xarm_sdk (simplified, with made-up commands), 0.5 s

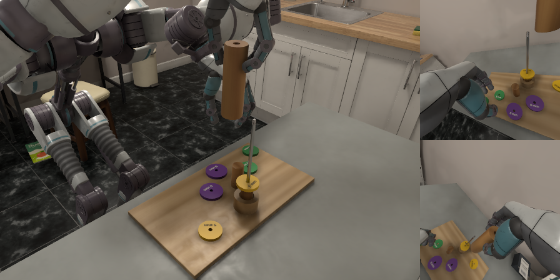R 792 -47 1205, 0 0 -100, 94 34 0, 35, tips 21 30 153, 34 85 154, 9 86 154. L 672 86 978, 11 -14 -98, -82 -57 -1, 42, tips 21 -26 153, 33 -89 154, 9 -89 154. Camera 1158 -514 1411, -56 62 -55, 73 68 2
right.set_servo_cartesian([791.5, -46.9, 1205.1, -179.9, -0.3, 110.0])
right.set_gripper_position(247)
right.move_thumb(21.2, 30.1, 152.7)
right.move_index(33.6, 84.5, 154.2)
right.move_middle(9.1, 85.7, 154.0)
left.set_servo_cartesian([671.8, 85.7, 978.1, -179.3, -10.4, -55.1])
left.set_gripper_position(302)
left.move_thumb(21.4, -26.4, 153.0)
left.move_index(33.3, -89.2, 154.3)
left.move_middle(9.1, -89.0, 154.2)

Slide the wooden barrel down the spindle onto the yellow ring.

right.set_servo_cartesian([820.1, -12.8, 1213.1, -180.4, -0.1, 110.0])
right.set_gripper_position(141)
right.move_thumb(23.4, 52.8, 146.8)
right.move_index(31.9, 72.9, 151.4)
right.move_middle(8.8, 74.1, 150.1)
left.set_servo_cartesian([671.9, 86.5, 977.9, -179.3, -10.5, -55.2])
left.set_gripper_position(299)
left.move_thumb(21.6, -26.3, 152.9)
left.move_index(33.3, -89.3, 154.2)
left.move_middle(9.1, -88.5, 154.0)
